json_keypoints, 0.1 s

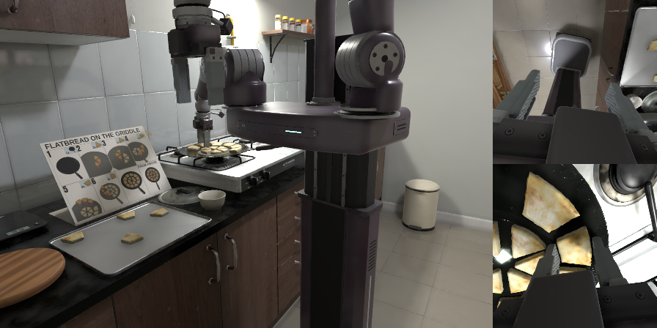R -167 -737 159, -3 -12 -99, -14 -98 13, 49. L 349 5 425, 0 0 -100, 0 -100 0, 94. Base. Camera 709 532 464, -64 -72 -26, -74 67 -4
{"right": {"points": [-164.3, -721.9, 278.2, -162.4, -703.2, 154.8, -172.3, -770.6, 163.5]}, "left": {"points": [348.8, 5.2, 545.4, 348.8, -51.6, 425.3, 348.8, 62.4, 425.5]}, "base": [0.0, 0.0, 0.000]}

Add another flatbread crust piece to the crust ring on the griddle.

{"right": {"points": [-159.0, -719.1, 300.5, -156.7, -699.3, 177.3, -167.4, -766.7, 185.4]}, "left": {"points": [348.8, 5.2, 545.4, 348.7, -51.7, 425.4, 348.8, 62.3, 425.5]}}
